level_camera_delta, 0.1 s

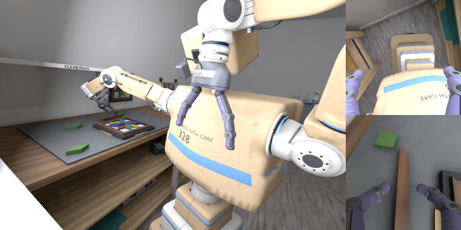R -409 307 1118, 28 70 65, 92 0 -40, 42, tips 0 -30 146, 0 29 147. L 78 112 341, 0 100 0, -63 0 78, 126, tips 0 75 146, 0 -74 147. Base. Camera 1145, 3 24 97, 99 -11 0

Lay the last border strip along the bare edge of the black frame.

R500512501500500501492t500504500i500496500 L500500500 B500500500
